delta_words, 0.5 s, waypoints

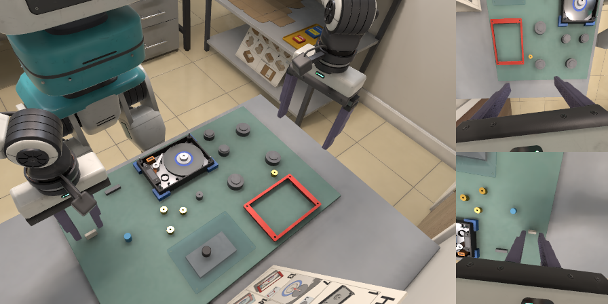R -221 592 271, 0 100 0, -78 0 -62, 32. L 211 497 479, 0 100 0, -71 0 70, 112. Base. Camera 634, 7 78 62, 100 -9 0

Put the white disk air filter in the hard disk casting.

R down 8 cw 1 close 32 L down 1 ccw 1 B499500500
